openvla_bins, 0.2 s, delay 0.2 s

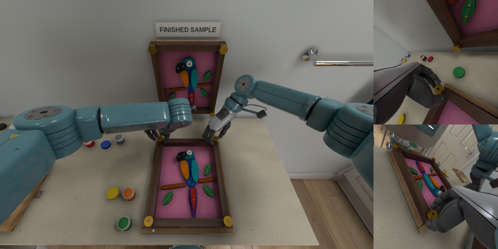R 114 54 605, 0 66 75, -89 35 -31, 31, tips 15 24 124, 24 69 125, 7 70 126. L -106 56 604, 1 67 74, 89 34 -31, 29, tips 15 -25 124, 24 -69 125, 7 -69 125. Base. Head 0 49. Camera 553, 0 -66 -75

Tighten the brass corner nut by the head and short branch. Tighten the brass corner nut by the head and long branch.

128 128 128 128 127 126 81 128 128 128 128 128 128 128 128 128 128 128 128 128 128 128 78 128 128 128 128 128 128 128 128 128 128 128 128 128 128
